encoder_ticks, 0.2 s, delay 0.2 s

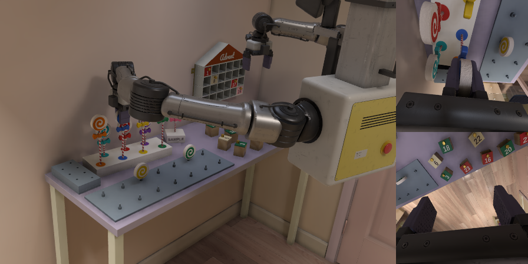R joints 113 20 -94 83 -69 96 -116, 544 -59 348, 0 0 -100, 0 -100 0, 94. L joints 107 64 -110 79 98 -86 -66, 550 512 193, 0 0 -100, -98 -18 0, 12. Torso joints 339. Base. Camera -728 986 764, 78 -48 -41, -50 -86 7
3330,2278,978,2998,1260,3143,724,94,3261,2774,796,2944,3167,1065,1297,12,339,0,0,2048

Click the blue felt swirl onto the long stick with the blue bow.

3330,2278,978,2998,1260,3143,724,94,3257,2773,797,2941,3165,1073,1295,11,339,0,0,2048
